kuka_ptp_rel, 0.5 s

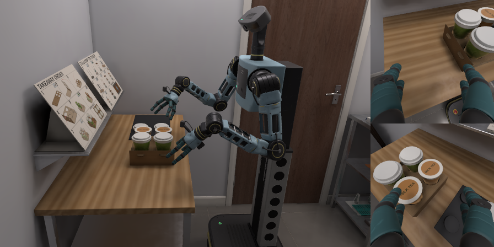R joints 15 19 -15 119 36 -81 80, 522 -106 186, 54 46 -71, 65 -76 0, 112, tips 18 -66 131, 19 66 131, -19 66 131, -19 -66 131. L joints -14 12 20 133 38 -81 67, 449 292 150, 67 -24 -71, -34 -94 0, 112, tips 19 66 131, 19 -66 131, -19 -66 131, -19 66 131. Torso joints 793. Base. Camera 488 1390 717, -6 -93 -37, -100 6 2

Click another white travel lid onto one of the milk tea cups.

R: PTP_REL {A1 -8.07, A2 6.97, A3 13.39, A4 -8.55, A5 11.85, A6 7.53, A7 -14.21}
